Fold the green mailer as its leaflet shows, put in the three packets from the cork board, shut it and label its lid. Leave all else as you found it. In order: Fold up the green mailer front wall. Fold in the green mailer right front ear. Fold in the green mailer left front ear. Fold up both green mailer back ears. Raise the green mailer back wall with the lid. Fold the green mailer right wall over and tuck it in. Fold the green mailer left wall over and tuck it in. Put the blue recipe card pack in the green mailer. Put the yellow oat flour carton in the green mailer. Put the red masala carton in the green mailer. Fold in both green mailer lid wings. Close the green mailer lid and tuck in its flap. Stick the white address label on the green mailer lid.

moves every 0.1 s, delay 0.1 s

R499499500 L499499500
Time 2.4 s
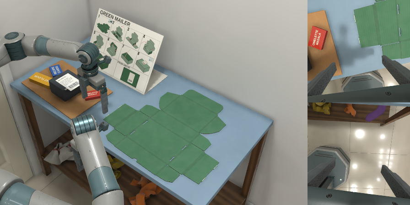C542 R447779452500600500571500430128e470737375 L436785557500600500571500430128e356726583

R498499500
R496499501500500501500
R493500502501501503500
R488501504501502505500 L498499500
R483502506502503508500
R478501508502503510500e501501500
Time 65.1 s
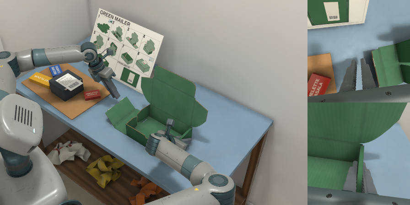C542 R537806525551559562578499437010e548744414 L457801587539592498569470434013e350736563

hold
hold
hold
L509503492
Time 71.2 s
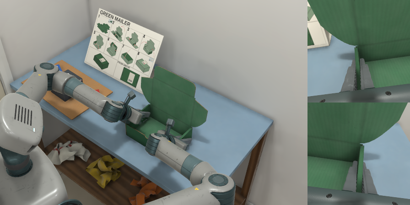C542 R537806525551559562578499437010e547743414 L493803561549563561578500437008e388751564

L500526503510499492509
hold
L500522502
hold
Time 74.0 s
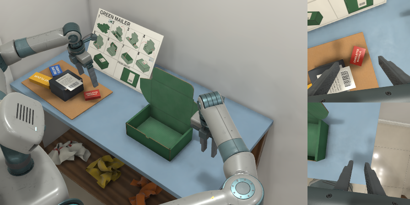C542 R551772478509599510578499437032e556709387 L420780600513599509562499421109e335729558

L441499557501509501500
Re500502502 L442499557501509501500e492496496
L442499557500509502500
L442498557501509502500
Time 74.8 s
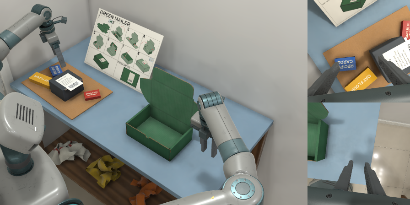C542 R551772478509599510578499437032e556709387 L383782636514599505545499411109e333728558

L475537525
L487528513
L495514505
L499503501501500501500
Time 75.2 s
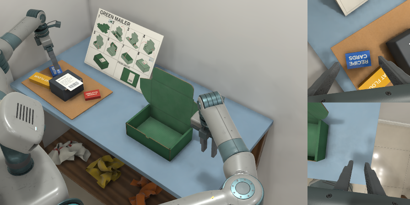C542 R551772478509599510578499437032e556709387 L374794645513599506543499410109e339731560

hold
L500499499
hold
hold
hold
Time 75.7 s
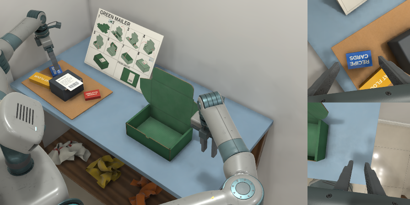C542 R551772478509599510578499437032e556709387 L374794645512599506543500410109e339731560

R500499498 L500497497
hold
hold
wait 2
L499511499
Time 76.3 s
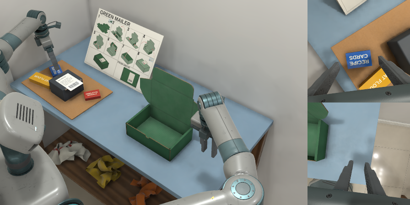C542 R551772478509599510578499437032e556709387 L374794645512599506543500410109e339731560

L499523499
L498531499
L499530499
L499522498
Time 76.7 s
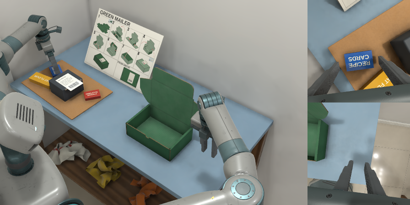C542 R551772478509599510578499437032e556709387 L373803645512599506543500410109e339734560

L500514498500500500497
L500506498500500500496e505500502
L500502498500500500497
L500499499
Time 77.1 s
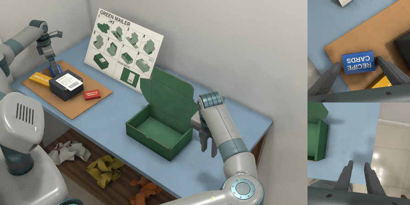C542 R551772478509599510578499437032e556709387 L373807645512599506543500410103e339735560

L500498499500500500497
hold
L500498498500500500497
hold
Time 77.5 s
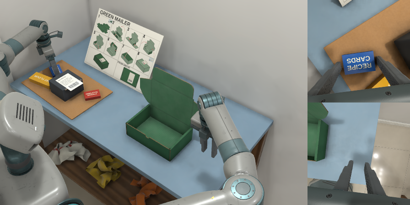C542 R551772478509599510578499437032e556709387 L373807645512599506543500410097e339735560

L500498498501500500497
hold
L500499499500500500497
hold
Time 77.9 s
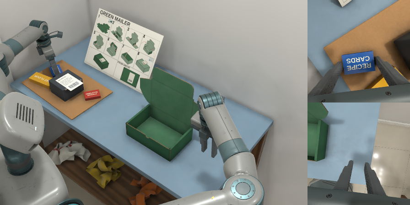C542 R551772478509599510578499437032e556709387 L373807645512599506543500410091e339735560

L500499499500500500497
hold
L499498498500500500497
hold
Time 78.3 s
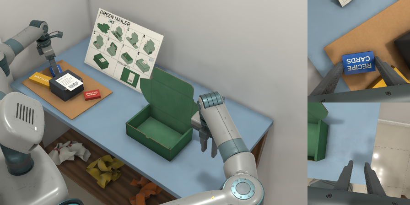C542 R551772478509599510578499437032e556709387 L373807645512599506543500410085e339735560

L500498499500500500497
hold
L500497499
L500491498
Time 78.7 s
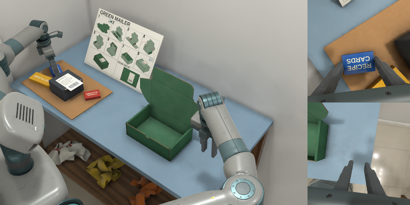C542 R551772478509599510578499437032e556709387 L373807645512599506543500410084e339735560

L500482498
L500462498
L501444497
L508433490500499499500
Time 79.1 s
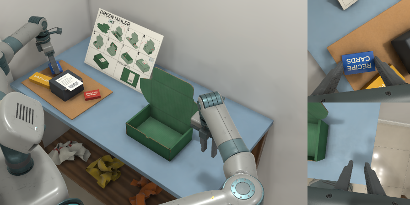C542 R551772478509599510578499437032e556709387 L374797645512599506543500410084e339732560

L517434481500498499500
L532451467501496500500
L545472454501493500500
L553488446500492499500
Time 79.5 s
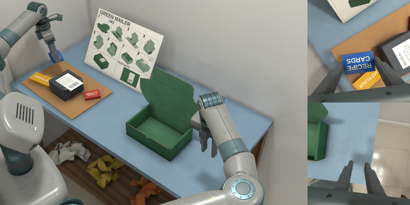C542 R551772478509599510578499437032e556709387 L381780638512599507545501411084e336728558

Re500502502 L556497442500492499500e489499495
L557500441499492499500
L558501440500492498500
L558501440499491498500
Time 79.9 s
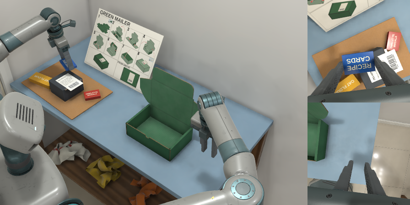C542 R551772478509599510578499437032e556710387 L402778617512599510555502417084e330728556

L558501441499491498500
L558501441499492498500
Re500502502 L558501441500492499500e528500511
L558502441500492499500e535500513
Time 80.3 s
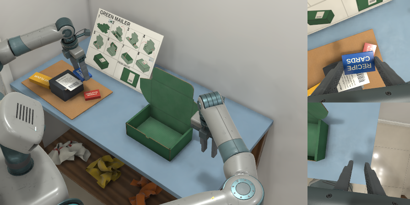C542 R551772478509599510578499437032e556710387 L419779600513599511563501422084e333728558

L558501441500492499500e540500514
L558501441499492498500e546501514
L557500441499492499500e552500514
L557500442500492499500e557498512
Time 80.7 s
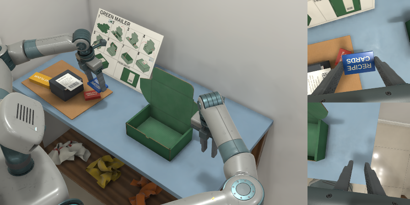C542 R551772478509599510578499437032e556710387 L439779581512598513570501429084e346728562

L558501443500492499500
L560502445500493499500
L562503448499494499500
L565505453498496500500
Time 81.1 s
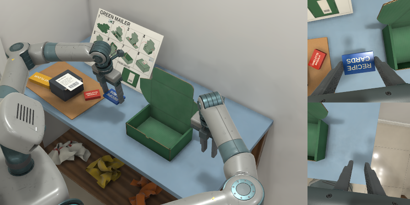C542 R551772478509599510578499437032e556710387 L460780562511598515576501436084e366728566

L568506457498498501500e581502495
L570507460498500501500e582502490
L569508462498500501500e578502486
L561507467498500501500e569503483
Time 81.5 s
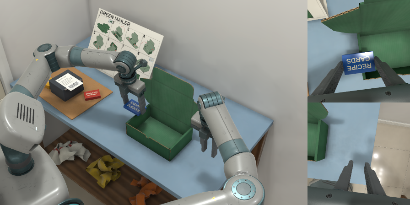C542 R551772478509599510578499437032e556710387 L483783548510599513578500438084e393728565

L549505473e554502484
R499498499 L530503483
L514501492
hold
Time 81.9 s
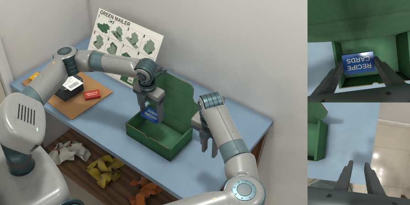C542 R551772478509599510578499437032e556710387 L499785539508599511578501438084e413729560

L500499499
hold
hold
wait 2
L499499500
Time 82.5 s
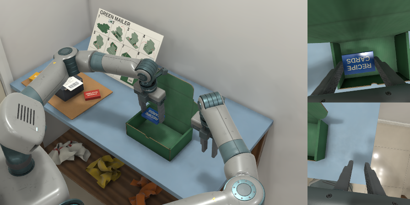C542 R551772478509599510578499437032e556710387 L499785539509599511578500438084e414729560

hold
L499499500
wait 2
L500508501500501500500
L501518502
L500532502
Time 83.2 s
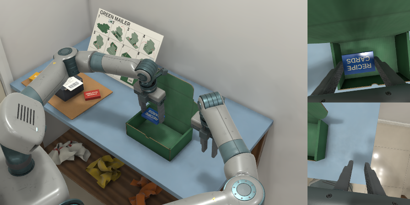C542 R551772478509599510578499437032e556710387 L500787540509599511578500437084e414729560

L500540501
L499543500
L499541499
L499532499
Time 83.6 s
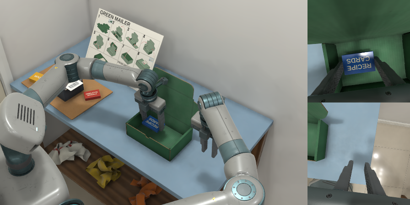C542 R551772478509599510578499437032e556710387 L500800540509599511578500437084e413736560

L499522499
L499512499
L500505499500501500509
hold
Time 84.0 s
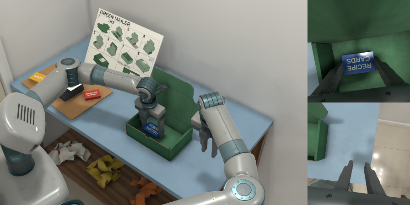C542 R551772478509599510578499437032e556710387 L500808540509599511577500437086e413742559

hold
hold
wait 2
L499484500e503490500
L499468500e503480501
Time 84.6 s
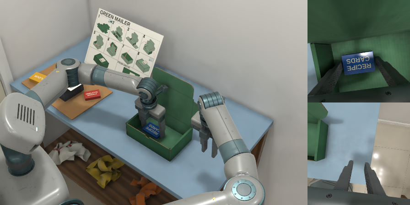C542 R551772478509599510578499437032e556710387 L500808540509599511577500436093e413742559

L499449500
L495441501
L475449512500500499500
L452464524501500499500
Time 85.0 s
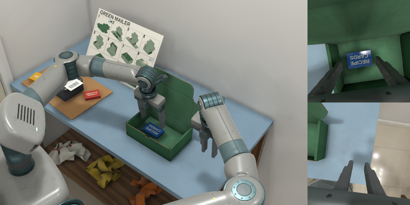C542 R551772478509599510578499437032e556710387 L499792540509599511577500436093e413734560

L434477534502499499500
L427482538502499498500e424493516
L426484538502500498500e420494511
L426486539502498499500e421494505
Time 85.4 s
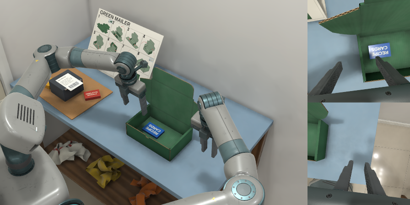C542 R551772478509599510578499437032e556710387 L474783554512598513577499437093e385729566

L427489541502487500500e427497501
L427493543502475501497e434497496
L427496545501466501500
L427498546502463501497
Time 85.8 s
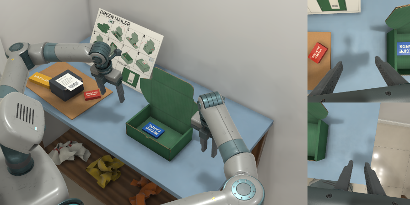C542 R551772478509599510578499437032e556710387 L453780566510598517587500451090e366728566

L427498546502462501500
L427498546502462501497
L427498546502462501500
L427499545502462501500
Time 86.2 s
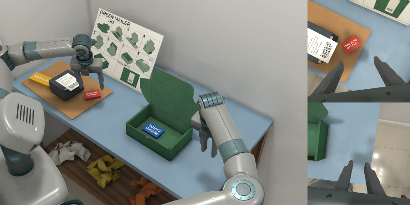C542 R551772478509599510578499437032e556710387 L428780583500598521600501494084e346728562

L427499545502462501500
L427499544502462501500
L427498544502462501500
L427498544502462501497
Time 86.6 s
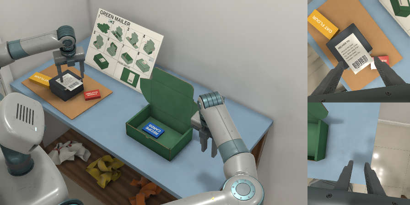C542 R551772478509599510578499437032e556710387 L402780598490598520592501539084e331729557

L427498544502463501500
L428500544502463501500
L432509541502467501500
L437520538502472501500
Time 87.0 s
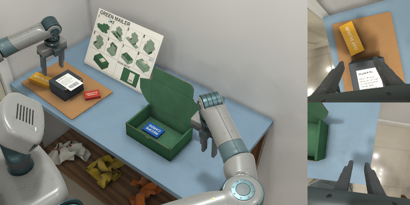C542 R551772478509599510578499437032e556710387 L375781616481597514563501578081e323729552

L452532529502482501500
L468536520
L483528510
hold
